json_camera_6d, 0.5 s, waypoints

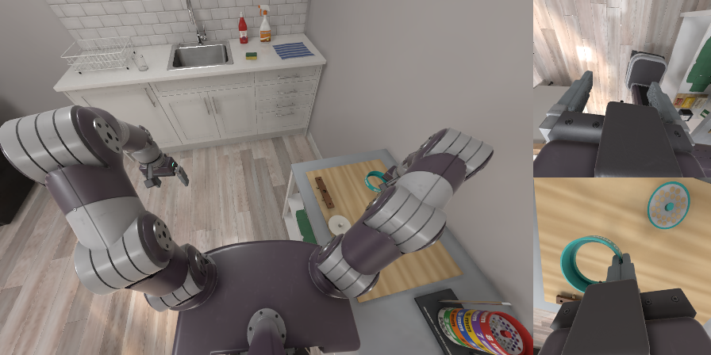R 530 46 781, 16 41 90, 61 67 -42, 4. L -357 19 672, 0 56 83, 100 -5 3, 94. Base. Camera 802, 0 -55 -83
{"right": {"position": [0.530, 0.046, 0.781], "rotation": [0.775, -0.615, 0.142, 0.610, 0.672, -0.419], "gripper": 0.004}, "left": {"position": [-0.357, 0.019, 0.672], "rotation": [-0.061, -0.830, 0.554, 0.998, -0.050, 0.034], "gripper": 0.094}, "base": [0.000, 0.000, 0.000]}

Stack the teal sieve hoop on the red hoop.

{"right": {"position": [0.529, 0.132, 0.682], "rotation": [0.931, -0.365, -0.009, 0.313, 0.809, -0.498], "gripper": 0.000}, "left": {"position": [-0.357, 0.019, 0.672], "rotation": [-0.060, -0.831, 0.553, 0.998, -0.051, 0.033], "gripper": 0.094}, "base": [0.000, 0.000, 0.000]}
